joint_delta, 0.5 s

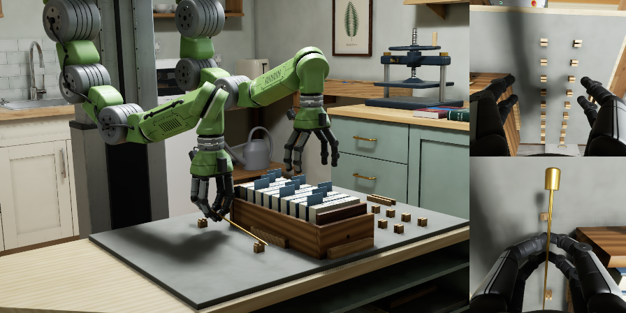R joints -15 12 31 66 126 140 51, 543 -84 56, 0 0 -100, 0 100 0, 0, tips 18 -4 146, 18 4 146, -18 3 147, -18 -7 147. L joints 7 -9 70 52 122 146 25, 514 241 121, 1 0 -100, 0 100 0, 105, tips 18 61 147, 18 -60 147, -18 -60 147, -18 61 147. Torso joints 719. Base. Camera 1691 -816 446, -81 56 -19, 57 82 -3

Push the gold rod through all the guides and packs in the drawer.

R444206641708396630452500t500500500i500499500m500498500r500501500 L500501499500501499501501t500500500i500500500m500500500r500499500 B500500500
